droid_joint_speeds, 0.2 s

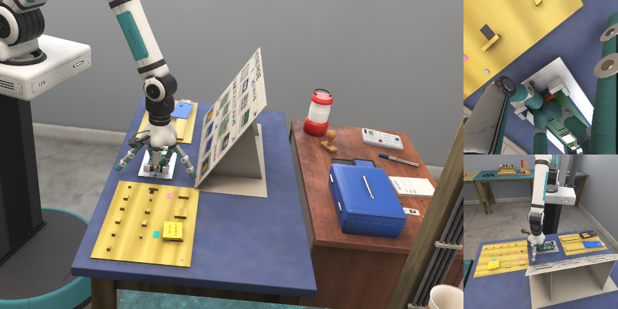R joints 5 36 114 -1 28 -112, 539 -46 15, 2 -1 -100, -29 96 -1, 5, tips 0 -10 132, 108 -35 134, 6 8 133, -7 9 133, -103 -34 136. Torso joints 675. Base. Camera 1024 -1135 786, -21 84 -51, 94 31 12

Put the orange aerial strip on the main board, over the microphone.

[0.01, 0.01, 0.00, 0.04, -0.01, -0.04, 1.00, 0.000, 0.000, 0.000, 0.000, 0.000, 0.000, 0.000, 0.000, 0.000, 0.000, 0.000, 0.000, 0.000, 0.000, 0.000, 0.000, 0.000, 0.000, 0.00]
